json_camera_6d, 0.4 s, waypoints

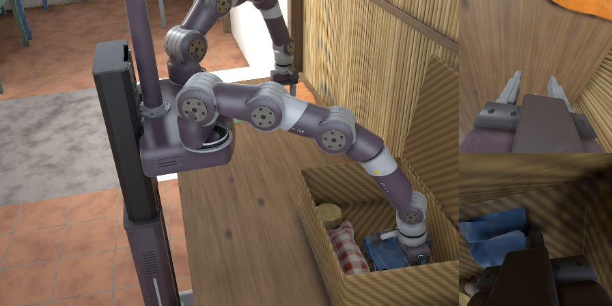R 483 310 1261, 22 81 55, 11 54 -83, 0. L 211 -204 1848, 7 84 54, 98 -15 11, 56. Base. Camera 1011, -8 -84 -54
{"right": {"position": [0.483, 0.310, 1.261], "rotation": [0.970, -0.241, -0.029, 0.110, 0.540, -0.835], "gripper": 0.000}, "left": {"position": [0.211, -0.204, 1.848], "rotation": [-0.179, -0.521, 0.834, 0.982, -0.153, 0.115], "gripper": 0.056}, "base": [0.000, 0.000, 0.000]}

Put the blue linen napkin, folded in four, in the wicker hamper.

{"right": {"position": [0.483, 0.315, 1.265], "rotation": [0.970, -0.242, -0.029, 0.109, 0.539, -0.835], "gripper": 0.000}, "left": {"position": [0.212, -0.204, 1.848], "rotation": [-0.179, -0.521, 0.835, 0.981, -0.154, 0.114], "gripper": 0.056}, "base": [0.000, 0.000, 0.000]}
